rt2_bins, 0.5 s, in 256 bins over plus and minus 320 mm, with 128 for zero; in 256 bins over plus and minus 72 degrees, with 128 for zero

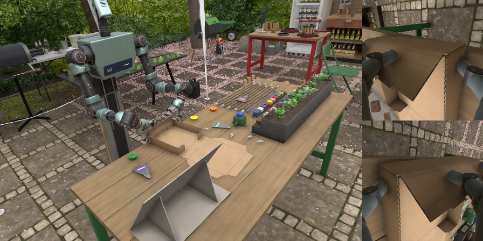R 465 -92 66, -7 67 -74, -14 73 67, 94, tips 0 -57 146, 12 40 147, -12 67 148. L 461 94 65, -5 -68 -74, 11 73 -68, 92, tips 0 55 145, 12 -40 147, -12 -69 148. Base. Camera 1465 -907 832, -59 65 -48, 76 64 -8

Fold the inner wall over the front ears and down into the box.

0 134 130 127 114 136 112 73 128 128 128 128 128 128 128 128 128 134 127 127 142 136 144 74 128 128 128 128 128 128 128 128 128 128 128 128
